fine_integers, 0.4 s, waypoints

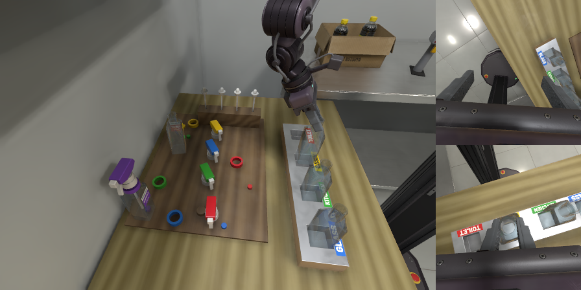R 216 -395 192, -22 53 -82, 92 38 0, 25. L 441 -51 386, 0 0 -100, 0 -100 0, 110. Base. Camera 723 -284 562, -52 -49 -70, -67 74 -2
21566,-39496,19229,-14425,-21555,-4601,2488,44135,-5077,38572,-31385,6,52,11000,0,0,0

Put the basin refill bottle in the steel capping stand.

21526,-39491,18498,-14431,-21559,-4601,1760,44059,-5043,38624,-31383,5,22,11000,-14,-14,-1
